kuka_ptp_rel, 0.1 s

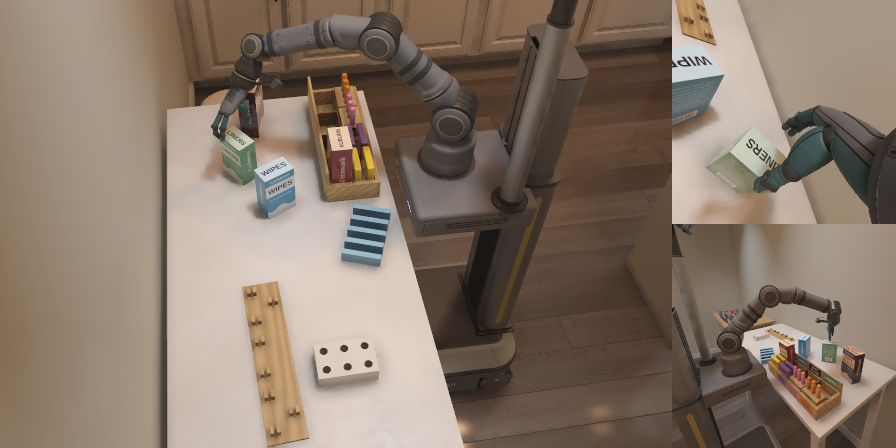R joints 24 40 2 72 38 54 -78, 593 -117 164, 0 0 -100, 80 60 0, 74, tips 13 -4 105, 18 82 105, 3 82 105. Torso joints 575. Base. Camera 529 1254 1373, -9 -64 -76, -99 14 1

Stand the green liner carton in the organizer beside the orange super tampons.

PTP_REL {A1 0.03, A2 0.10, A3 0.04, A4 0.07, A5 0.05, A6 -0.14, A7 -0.12}
